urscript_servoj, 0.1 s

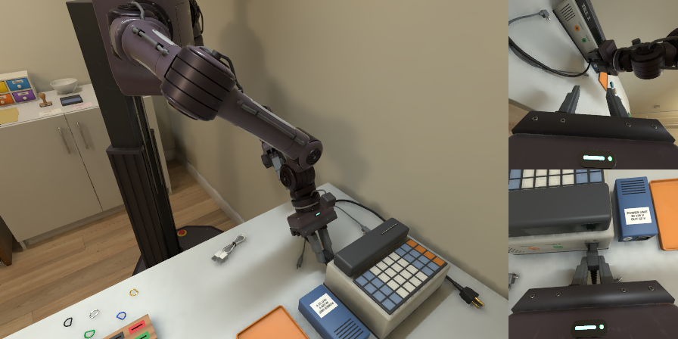R joints 83 56 -123 92 -50 -39 -2, 499 -432 46, 33 -46 -83, -81 -59 1, 18. L joints 10 5 -44 85 -35 -10 -110, 415 -219 115, 23 -92 -31, -40 -38 84, 48. Torso joints 789. Camera 351 -916 617, -3 83 -55, 100 2 -2
servoj([1.4472, 0.9772, -2.1551, 1.5982, -0.8786, -0.6854, -0.0267]) # right
rq_move(213) # right
servoj([0.1805, 0.0899, -0.7710, 1.4754, -0.6102, -0.1832, -1.9224]) # left
rq_move(143) # left
set_torso([0.789])

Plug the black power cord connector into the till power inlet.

servoj([1.4481, 0.9795, -2.1591, 1.5684, -0.8529, -0.6714, -0.0602]) # right
rq_move(255) # right
servoj([0.1829, 0.0874, -0.7716, 1.4706, -0.6100, -0.1829, -1.9227]) # left
